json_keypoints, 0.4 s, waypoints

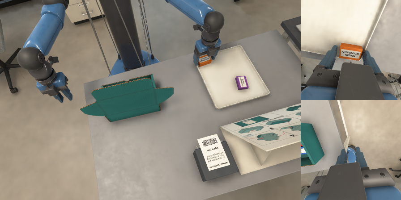R 435 -271 112, 14 1 -99, 1 -100 0, 28. L 342 359 29, 0 0 -100, 12 -99 0, 76. Base. Camera 862 73 805, -43 0 -90, 19 98 -10
{"right": {"points": [417.5, -271.7, 231.0, 434.2, -246.9, 112.3, 434.8, -295.0, 112.1]}, "left": {"points": [342.3, 359.0, 149.0, 348.2, 311.2, 29.0, 336.3, 406.7, 28.9]}, "base": [0.0, 0.0, 0.000]}

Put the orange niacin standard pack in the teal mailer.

{"right": {"points": [418.2, -271.8, 231.2, 434.8, -246.9, 112.5, 435.5, -295.0, 112.3]}, "left": {"points": [342.1, 359.0, 148.9, 346.9, 324.0, 28.9, 337.5, 394.0, 28.9]}, "base": [-0.1, -0.3, -0.001]}
